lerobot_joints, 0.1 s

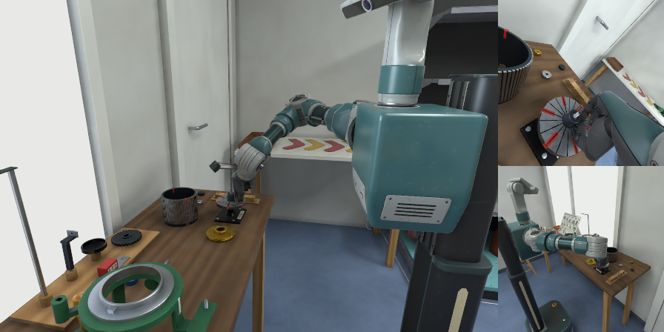R joints 97 63 -119 127 -132 102 -43, 433 -310 56, 4 -10 -99, 35 -93 11, 0, tips 17 38 105, 19 55 107, 7 44 66, -10 41 59, -22 41 54. Torso joints 643. Base. Camera 236 613 469, 16 -94 -29, -99 -17 0
{"j1.pos": 97.0, "j2.pos": 62.8, "j3.pos": -119.4, "j4.pos": 127.2, "j5.pos": -131.9, "j6.pos": 101.8, "j7.pos": -42.8, "grip.pos": 0, "thumb_x.pos": 17.2, "thumb_y.pos": 38.2, "thumb_z.pos": 105.1, "index_x.pos": 19.1, "index_y.pos": 55.5, "index_z.pos": 107.5, "middle_x.pos": 6.7, "middle_y.pos": 44.2, "middle_z.pos": 66.3, "ring_x.pos": -9.9, "ring_y.pos": 41.4, "ring_z.pos": 58.8, "little_x.pos": -21.8, "little_y.pos": 40.6, "little_z.pos": 54.0, "t1.pos": 642.9, "forward.pos": 0.0, "left.pos": 0.0, "turn_left.pos": 0.0}

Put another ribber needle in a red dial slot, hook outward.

{"j1.pos": 98.4, "j2.pos": 63.7, "j3.pos": -118.6, "j4.pos": 128.1, "j5.pos": -131.0, "j6.pos": 102.6, "j7.pos": -44.4, "grip.pos": 0, "thumb_x.pos": 17.1, "thumb_y.pos": 36.1, "thumb_z.pos": 105.9, "index_x.pos": 18.5, "index_y.pos": 56.1, "index_z.pos": 107.5, "middle_x.pos": 6.7, "middle_y.pos": 44.2, "middle_z.pos": 67.2, "ring_x.pos": -9.9, "ring_y.pos": 41.5, "ring_z.pos": 58.5, "little_x.pos": -21.0, "little_y.pos": 40.4, "little_z.pos": 54.3, "t1.pos": 642.9, "forward.pos": 0.0, "left.pos": 0.0, "turn_left.pos": 0.0}
